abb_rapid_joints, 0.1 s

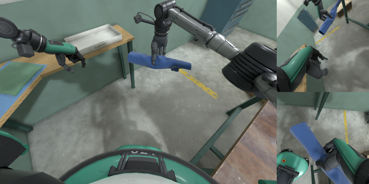R joints 80 14 -70 61 68 -96 44, 552 -48 153, -57 1 -82, 82 -2 -57, 27, tips 20 18 125, 19 63 127, 4 58 127, -13 55 122, -28 52 109. L joints 30 84 -25 114 99 -58 -23, 444 304 193, -1 0 -100, -70 72 0, 20, tips 15 -22 124, 16 -72 125, 6 -43 74, -10 -41 66, -21 -39 60. Torso joints 284. Base. Head 4 52. Camera 111 5 526, 55 4 -83, 6 -100 -1
T_ROB_R: MoveAbsJ [80.4,14.0,-69.7,60.7,67.7,-95.7,44.1], vmax, fine, tool0;
T_ROB_R: g_MoveTo 27.2;
T_ROB_R: Set_thumb [20.1,18.3,124.8];
T_ROB_R: Set_index [18.8,62.8,126.7];
T_ROB_R: Set_middle [4.5,58.1,126.6];
T_ROB_R: Set_ring [-12.5,55.2,122.1];
T_ROB_R: Set_little [-28.0,51.5,109.4];
T_ROB_L: MoveAbsJ [30.1,83.8,-25.0,114.0,99.0,-58.3,-22.9], vmax, fine, tool0;
T_ROB_L: g_MoveTo 20.5;
T_ROB_L: Set_thumb [14.6,-22.1,123.8];
T_ROB_L: Set_index [15.6,-71.7,125.2];
T_ROB_L: Set_middle [6.0,-43.5,74.1];
T_ROB_L: Set_ring [-9.9,-40.6,66.0];
T_ROB_L: Set_little [-21.4,-39.1,59.7];
Set_torso [284.2];
Set_base [0.0,0.0,0.0];
Set_head [3.6,51.8];

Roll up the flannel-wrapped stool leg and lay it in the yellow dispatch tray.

T_ROB_R: MoveAbsJ [80.4,14.1,-69.7,61.0,67.8,-95.8,44.3], vmax, fine, tool0;
T_ROB_R: g_MoveTo 12.3;
T_ROB_R: Set_thumb [18.2,52.8,114.5];
T_ROB_R: Set_index [19.5,40.8,118.7];
T_ROB_R: Set_middle [4.7,46.2,121.2];
T_ROB_R: Set_ring [-11.9,50.6,120.2];
T_ROB_R: Set_little [-27.6,51.9,108.8];
T_ROB_L: MoveAbsJ [29.9,84.2,-25.0,114.2,99.3,-57.9,-22.9], vmax, fine, tool0;
T_ROB_L: g_MoveTo 20.4;
T_ROB_L: Set_thumb [14.6,-22.2,123.9];
T_ROB_L: Set_index [15.2,-71.2,125.1];
T_ROB_L: Set_middle [5.9,-43.6,74.1];
T_ROB_L: Set_ring [-9.9,-40.7,66.2];
T_ROB_L: Set_little [-20.7,-39.4,58.9];
Set_base [6.5,-0.2,-0.7];
